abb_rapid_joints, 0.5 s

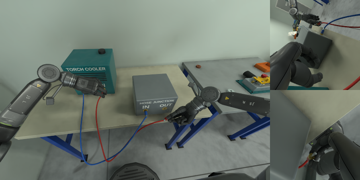R joints 73 80 -96 115 -67 57 -74, 319 -233 56, -10 95 -31, -1 -31 -95, 5, tips 15 36 124, 24 60 125, 6 53 123, -10 43 56, -22 42 51. L joints 51 42 -41 99 -79 75 103, 461 113 144, 32 -31 -90, 38 91 -18, 22, tips 15 -28 125, 24 -65 125, 6 -65 125, -10 -40 66, -21 -39 59. Torso joints 329. Base. Head -9 46. Camera 79 -13 561, 68 -10 -73, -15 -99 0
T_ROB_R: MoveAbsJ [73.4,80.0,-96.3,115.0,-66.9,57.0,-73.7], vmax, fine, tool0;
T_ROB_R: g_MoveTo 5.4;
T_ROB_R: Set_thumb [15.3,36.1,124.0];
T_ROB_R: Set_index [23.7,59.7,125.4];
T_ROB_R: Set_middle [6.4,53.2,123.2];
T_ROB_R: Set_ring [-9.9,43.1,55.6];
T_ROB_R: Set_little [-21.9,42.1,51.0];
T_ROB_L: MoveAbsJ [51.4,41.5,-40.7,99.1,-79.2,75.1,103.5], vmax, fine, tool0;
T_ROB_L: g_MoveTo 21.8;
T_ROB_L: Set_thumb [15.1,-28.2,124.7];
T_ROB_L: Set_index [23.9,-65.0,125.4];
T_ROB_L: Set_middle [6.4,-65.1,125.3];
T_ROB_L: Set_ring [-9.7,-40.1,66.2];
T_ROB_L: Set_little [-21.4,-38.9,59.4];
Set_torso [329.4];
Set_base [0.0,0.0,0.0];
Set_head [-8.7,45.7];

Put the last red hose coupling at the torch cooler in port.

T_ROB_R: MoveAbsJ [73.4,70.0,-94.1,110.9,-68.2,58.3,-69.5], vmax, fine, tool0;
T_ROB_R: g_MoveTo 0.0;
T_ROB_R: Set_thumb [17.1,43.0,121.9];
T_ROB_R: Set_index [22.4,52.9,123.1];
T_ROB_R: Set_middle [6.3,52.8,123.2];
T_ROB_R: Set_ring [-10.0,43.3,55.2];
T_ROB_R: Set_little [-21.6,42.1,51.2];
T_ROB_L: MoveAbsJ [49.6,46.8,-37.6,96.8,-75.9,76.0,99.6], vmax, fine, tool0;
T_ROB_L: g_MoveTo 22.3;
T_ROB_L: Set_thumb [15.2,-28.8,124.8];
T_ROB_L: Set_index [23.9,-65.2,125.4];
T_ROB_L: Set_middle [6.5,-65.3,125.5];
T_ROB_L: Set_little [-21.1,-39.4,59.1];
Set_base [-18.3,-22.2,-3.4];
